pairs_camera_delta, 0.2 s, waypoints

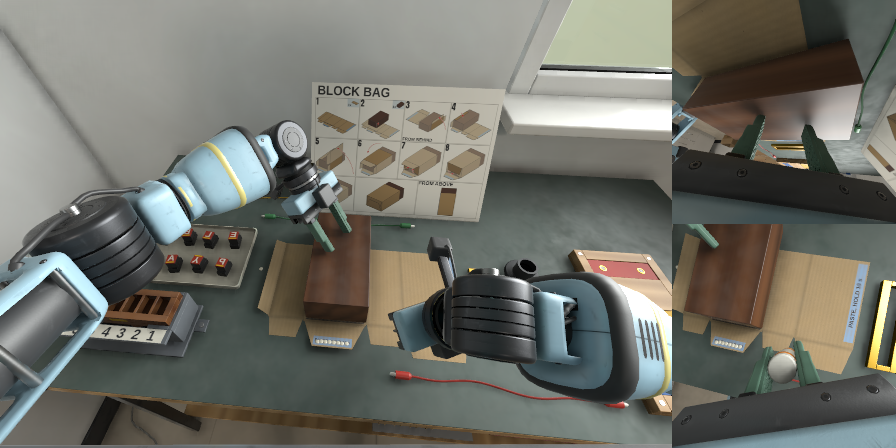R 119 150 480, -13 30 95, 95 -24 21, 27. L 1 25 615, 47 80 39, 59 -61 53, 50. Base. Head 0 49. Camera 563, 0 -66 -75

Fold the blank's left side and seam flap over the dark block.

R: position x=+48 y=-7 z=+12 rotation rx=+0.0 ry=+5.5 rz=+6.6 grip=-26 | L: position x=+0 y=+4 z=+4 rotation rx=+0.0 ry=-0.2 rz=+0.5 grip=+1
